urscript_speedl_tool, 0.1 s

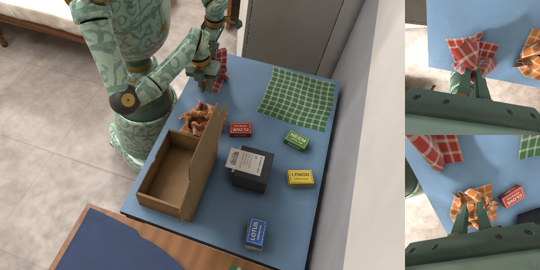R 16 944 845, 15 99 -7, 93 -17 -34, 18. L 41 922 1019, -1 100 0, -35 -1 -94, 10. Base. Camera 1063, 0 83 56, 100 0 0

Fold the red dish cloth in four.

speedl(in_tool([0.000, 0.000, 0.000, 0.00, 0.00, 0.00]), a=5) # right
rq_move(213) # right
speedl(in_tool([0.000, 0.000, 0.000, 0.00, 0.00, 0.00]), a=5) # left
rq_move(239) # left
set_base([0.000, 0.000, 0.00])
